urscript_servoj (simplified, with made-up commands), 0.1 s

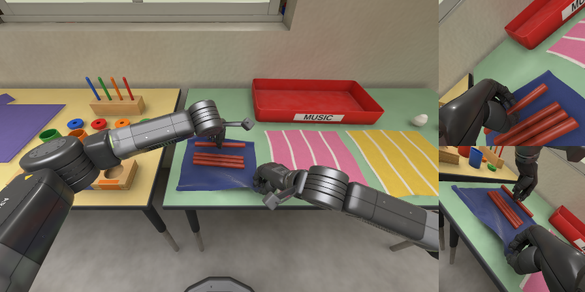R joints 50 53 -58 134 37 -70 52, 411 -125 21, 3 12 -99, 93 37 7, 0, tips 15 45 122, 21 56 125, 4 55 124, -13 52 122, -27 54 109. L joints 82 19 -80 91 43 -77 67, 575 -2 50, 0 -4 -100, -99 12 0, 13, tips 17 -35 123, 21 -63 125, 4 -63 124, -12 -61 122, -28 -61 109. Torso joints 206. Base. Head 0 40. Camera 142 -1 512, 68 0 -74, 0 -100 0
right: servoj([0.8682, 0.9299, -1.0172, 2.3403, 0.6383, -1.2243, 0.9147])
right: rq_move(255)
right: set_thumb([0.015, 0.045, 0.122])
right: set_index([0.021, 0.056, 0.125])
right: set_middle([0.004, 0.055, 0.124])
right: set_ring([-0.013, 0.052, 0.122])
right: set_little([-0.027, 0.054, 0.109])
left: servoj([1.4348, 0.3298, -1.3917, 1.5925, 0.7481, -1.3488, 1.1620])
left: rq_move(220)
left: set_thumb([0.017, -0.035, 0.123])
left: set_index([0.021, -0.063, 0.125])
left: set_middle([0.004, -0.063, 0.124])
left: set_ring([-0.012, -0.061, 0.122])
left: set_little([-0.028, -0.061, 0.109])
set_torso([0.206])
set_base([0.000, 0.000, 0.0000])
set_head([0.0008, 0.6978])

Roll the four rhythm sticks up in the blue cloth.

right: set_thumb([0.016, 0.050, 0.120])
right: set_index([0.020, 0.051, 0.123])
right: set_middle([0.004, 0.054, 0.124])
right: set_ring([-0.013, 0.053, 0.122])
left: servoj([1.4214, 0.3545, -1.3902, 1.6913, 0.7292, -1.4105, 1.2261])
left: rq_move(255)
left: set_thumb([0.017, -0.050, 0.118])
left: set_index([0.021, -0.053, 0.122])
left: set_middle([0.004, -0.061, 0.123])
left: set_ring([-0.012, -0.058, 0.121])
